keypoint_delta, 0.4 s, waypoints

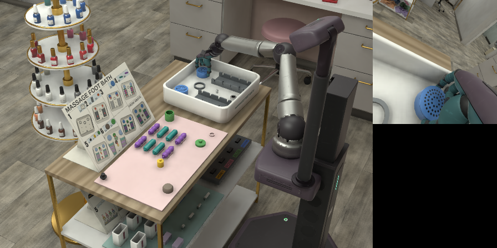R 87 1418 2341, 1 100 -1, -66 1 75, 40, tips 16 11 124, 15 87 125, 6 45 63, -10 43 56, -22 42 51. Base. Camera 1474, 0 60 80, 100 0 0

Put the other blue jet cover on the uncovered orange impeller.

R501500501451500501549500500t501515498i501486500m500499500r500500500l500500500 B500500500
